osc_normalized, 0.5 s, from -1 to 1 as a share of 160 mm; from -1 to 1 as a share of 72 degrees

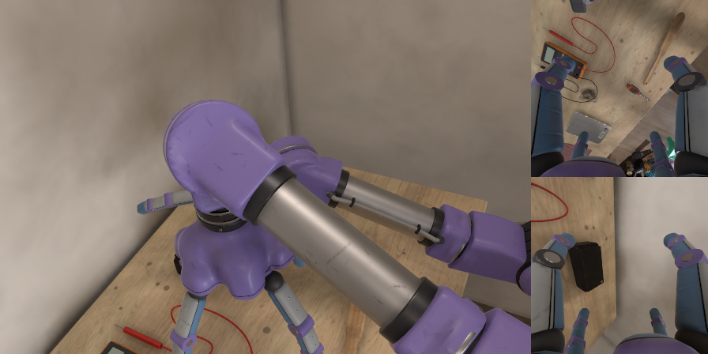R 935 -288 150, 78 -14 -61, 30 -78 55, 195, tips 0 -110 179, 110 0 179, 0 110 179, -110 0 179. L 736 -33 259, 0 0 -100, -41 -91 0, 195, tips 0 110 179, 110 0 179, 0 -110 179, -110 0 179. Camera 554 293 804, 28 -70 -66, -95 -29 -10

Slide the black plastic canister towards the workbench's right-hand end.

[0.064, -0.011, -0.088, 0.000, 0.000, 0.000, -1.00, 0.000, 0.000, 0.000, 0.000, 0.000, 0.000, 0.000, 0.000, 0.000, 0.000, 0.000, 0.000, 0.000, 0.000, 0.000, 0.000, 0.000, 0.000, -1.00, 0.000, 0.000, 0.000, 0.000, 0.000, 0.000, 0.000, 0.000, 0.000, 0.000, 0.000, 0.000]
